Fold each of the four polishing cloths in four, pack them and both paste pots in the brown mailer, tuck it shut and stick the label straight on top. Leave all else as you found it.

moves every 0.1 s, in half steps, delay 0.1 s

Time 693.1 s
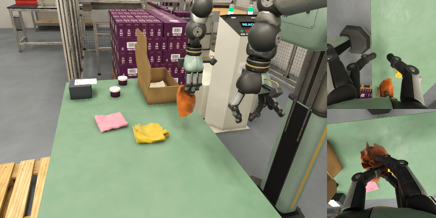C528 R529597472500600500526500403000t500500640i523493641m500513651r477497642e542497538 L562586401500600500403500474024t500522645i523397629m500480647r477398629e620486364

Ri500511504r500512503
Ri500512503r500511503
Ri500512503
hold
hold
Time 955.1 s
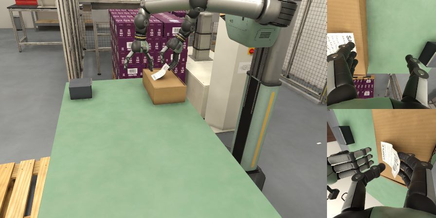C528 R502601569445582484579557522030t500500639i523544647m500548647r477544647e520491629 L469605560492600498404492473119t500569645i523432647m500432647r477432647e541517530

Rm500493501
Rm500492500
Rm500493500
Rm500495499
Rm500499499
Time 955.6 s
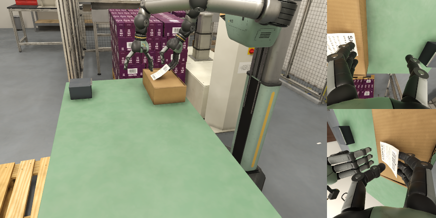C528 R502601569445582484579557522022t500500639i523544647m500541647r477544647e520491629 L469605560492600498404492473119t500569645i523432647m500432647r477432647e541517530

Rm500503499
R504502500500502500500m500506499 L506502500
R507506499m500507500 L511506500
R509510499m500507500 L513510501
R510512502 L513512501501500498500
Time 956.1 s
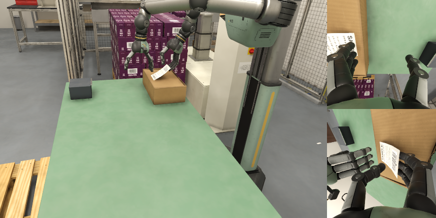C528 R502602569445582485579557522025t500500639i523544647m500543646r477544647e520492628 L469606560492600498404492473119t500569645i523432647m500432647r477432647e541517530

R510512502m500502501 L514512501
R510512502m500497501e501504487 L514510501
R511514500m500495501e499508487 L514512501501500498500
R511514500m500492500 L515512500
R510514502m500492500 L514512501501500498500
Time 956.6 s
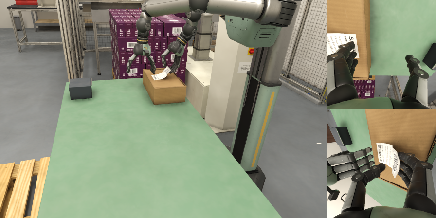C528 R504606570445582485579557522027t500500639i523544647m500545647r477544647e519494625 L472609561494600498404493473119t500569645i523432647m500432647r477432647e541519528

R508514501 L516510502501500496500
R508514501m500498499 L516510504
R508512501500502500500m500503499 L514508501499500497500
R507510499m500505499 L513506501
R504506500m500507500 L511504500501500498500
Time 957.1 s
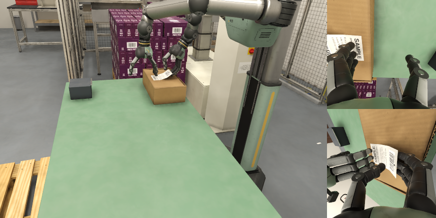C528 R506610570445582485579557521021t500500639i523544647m500539647r477544647e518498623 L475613561496600498404496473119t500569645i523432647m500432647r477432647e541521527

R504502500m500508500
Rm500508500
L504498500
Rm500503500
Rm500499500
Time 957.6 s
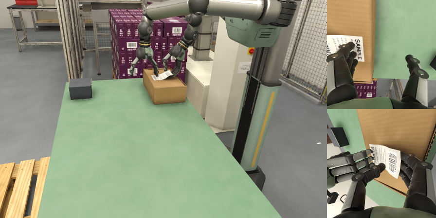C528 R506611570445582485579557521029t500500639i523544647m500547647r477544647e518498622 L476614561497600499404497473119t500569645i523432647m500432647r477432647e541521526

Rm500495501
Rm500493500
R504496500m500492500
Rm500493500
Rm500496500
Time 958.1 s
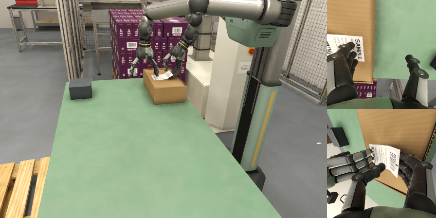C528 R506611570445582485579557521023t500500639i523544647m500541647r477544647e518498622 L476614561497600499404497473119t500569645i523432647m500432647r477432647e541521527

Rm500501500
Rm500505499
Rm500506500
Rm500507500 L504500500
Rm500507500 L504502500
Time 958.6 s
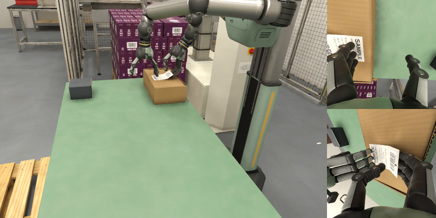C528 R506611570445582485579557521023t500500639i523544647m500542647r477544647e518498622 L476614561497600499404497473119t500569645i523432647m500432647r477432647e541521527

L504506500
L504508500
Rm500500499 L504510500
Rm500496500 L503510499
Rm500494500 L503510499
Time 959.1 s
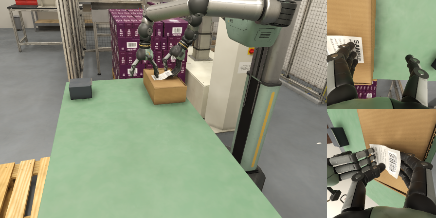C528 R506611570445582485579557521028t500500639i523544647m500546647r477544647e518498622 L476616562497600499404497473119t500569645i523432647m500432647r477432647e541522527

Rm500493500 L504508500
Rm500493500 L504508500
Rm500496500 L504508500
Rm500500501
Rm500505501
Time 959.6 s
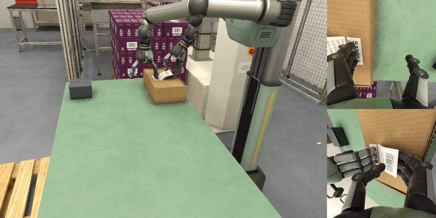C528 R506611570445582485579557521020t500500639i523544647m500538647r477544647e518498622 L476618562498600499404498473119t500569645i523432647m500432647r477432646e540524528

Rm500508500
Rm500507500
Rm500506499 Li500501500
hold
Rm500501499 Lr500501501
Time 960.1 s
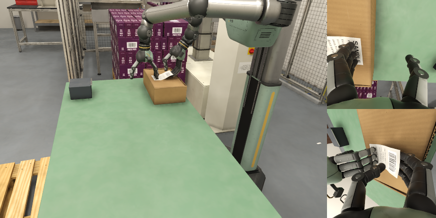C528 R506611570445582485579557521027t500500639i523544647m500545647r477544647e518498622 L476618562498600500404498473119t500569645i523432647m500432647r477432646e540524528

Rm500499499
Rm500497500
R504500500m500498500
R506502500
R507502503
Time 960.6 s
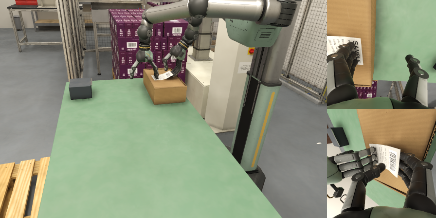C528 R507611570445582485579557521026t500500639i523544647m500544647r477544647e518498622 L476618562498600500404498472119t500569645i523432647m500432647r477432647e540524528

R507500503
R508500501
hold
R504500500
Li500499500
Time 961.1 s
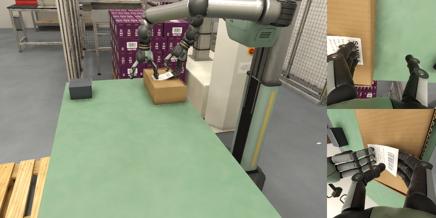C528 R508611571445582485579557521026t500500639i523544647m500544646r477544647e518499621 L476618562498600500404498473119t500569645i523432647m500432647r477432647e540524528

hold
hold
R504498500
R508498501 Li500501500
R514498503
R520498504
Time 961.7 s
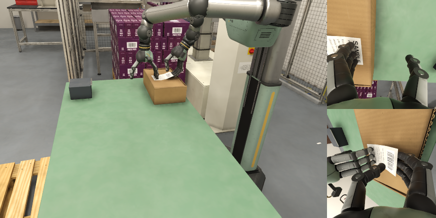C528 R509612571445582485579557521026t500500639i523544647m500544646r477544647e518498621 L476618562498600500404498473119t500569645i523432646m500432647r477432647e540524528

R520496504
R517492505
R514490503
R510490502
R506492500
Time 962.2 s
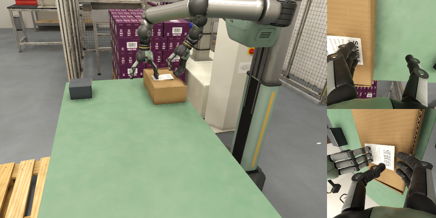C528 R513610572445582485579557521026t500500639i523544647m500544646r477544647e519497619 L476618562498600500404498472119t500569645i523432646m500432647r477432647e540524528

R504496500
hold
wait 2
R502498501t500497501i500496500m500495500r500496500 Lr500501500
R503490503t500468506i500486500m500486500r500486500
R503480508501500498500i500490500m500490500r500490500
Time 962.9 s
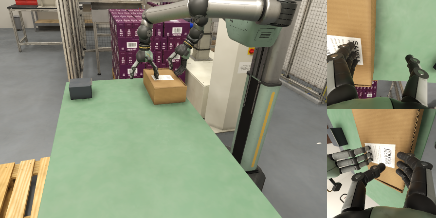C528 R513609572445582485579557521026t500500639i523543647m500544646r477543647e519497619 L476618562498600500404498473119t500569645i523432646m500432647r477432647e540524528

R501470513501500496500t500470504i500498500m500498500r500497500
R501464520502500494500t500476501i500506500m500506500r500506500e505466547
R498462525502500494500t500480500i500510500m500510500r500510500e506466556 L503502499
R496464531502500494500t500482500i500511500m500511500r500512500e504472564 L503496499
R495470535502500494500t500485500i500512500m500512500r500512500e504478566 L503492499
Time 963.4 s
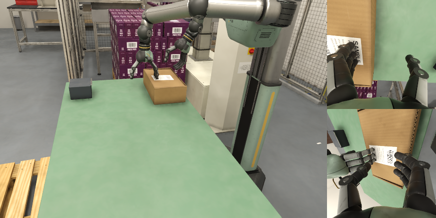C528 R513601577448585486582553522064t500460645i523541647m500541647r477541647e521488632 L476618562498600500404498473119t500569645i523432646m500432647r477432646e540524528

R493472534502500494500t500486500i500512500m500512500r500512500e506482567 L504488500
R493474534502500494500t500487500i500512500m500512500r500512500e507486568 L513490501499500504500r500499500
R494476536501500496500t500487499i500512499m500511499r500512499e507490568 L521492502498500506500
R493478538501500496500t500487499i500512499m500511499r500511499e510494566 L523494503499500508500
R493480540501500496500t500488500i500511500m500511500r500511500e511496569 L524494505500500506500
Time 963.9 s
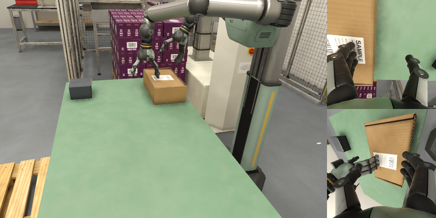C528 R511595586452587487584549523097t500442646i523557647m500557647r477557647e523484646 L478616562495600498404495473119t500569645i523432646m500432647r477432647e541522524

R493484540501500496500t500490500i500511500m500508501r500511500e513500565 L524496505498500506500
R490486541502500494500t500492501i500509500m500506501 L522496504498500506500
R490488541m500506500r500506500e510518571 L514502501
R490490541501500496500t500495500r500503500e508532572 L507506499
R489492543501500496500e513530570 L503510497
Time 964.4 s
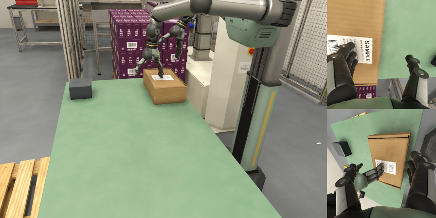C528 R508591599457589488586545524126t500427646i523574647m500572647r477574647e527487669 L483616563490599497404490473119t500569645i523432646m500432647r477432646e541520518

R490494541501500496500m500501500 L501510498
R493496534t500499499 Lr500501500
R495498524503500499500
R498498510
Lr500502501
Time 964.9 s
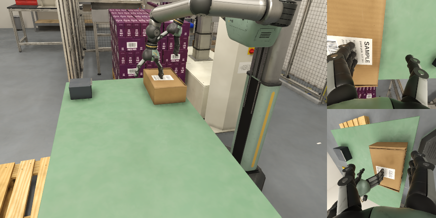C528 R506590608459591488587542524126t500425645i523574647m500574647r477574647e531490679 L483617563491600497404491473120t500569645i523432646m500431646r477431646e541521518

hold
Lm500501500
Lr500503501
hold
R501498498 Lm500502501
Lr500503501
R501498498
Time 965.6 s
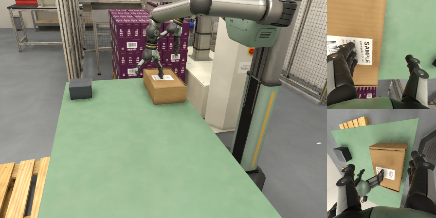C528 R506590608459591489587542525126t500425645i523574647m500574647r477574647e531490680 L483617563491600498404491473120t500569645i523432646m500432646r477431646e541521518

hold
Lr500504501
hold
L503506499
L503508499
hold
Lr500504502
L503506499
L503500499
L504496500
L507492499m500501500r500504501
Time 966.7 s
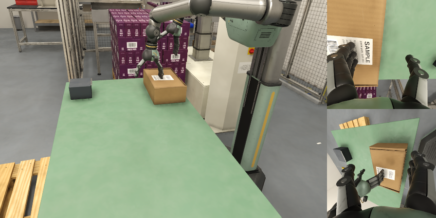C528 R505590608459591489587542524126t500425645i523574647m500574647r477574647e531490680 L483617563492600498404491473119t500569645i523432646m500433647r477432647e541521518

L513490501m500499500
L523490503r500499499
L528494505r500497499
R503498497 L529500507e502486494
L524504505e501486503
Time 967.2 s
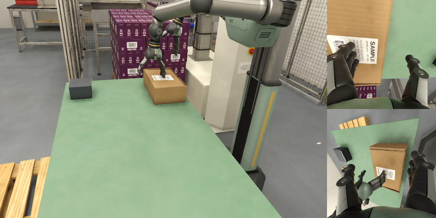C528 R505590608459591489587542524126t500425645i523574647m500574647r477574647e531490680 L487615565490599497404490473120t500569645i523432646m500432647r477434647e541518515

L516508502e501498498
L509510499e499506502
L503510497
L503510497
Lm500501500
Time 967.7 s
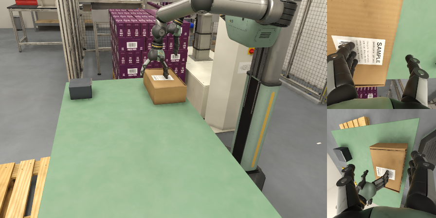C528 R505590608459591489587542524126t500425645i523574647m500574647r477574647e531490679 L490617565491600497404490473120t500569645i523432646m500431647r477432647e541518515

hold
hold
L504508500499502504500m500501500
hold
hold
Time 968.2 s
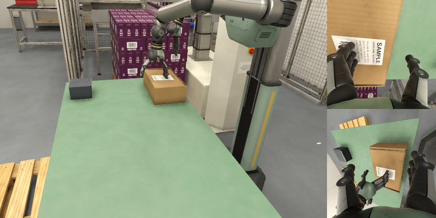C528 R505590608459591489587542524126t500425645i523574647m500574647r477574647e531490679 L490617565491600498404491473120t500569645i523432646m500431647r477432647e541518515

L503502497
L505498498
L505492498
L509490499
L516490502
L526492506
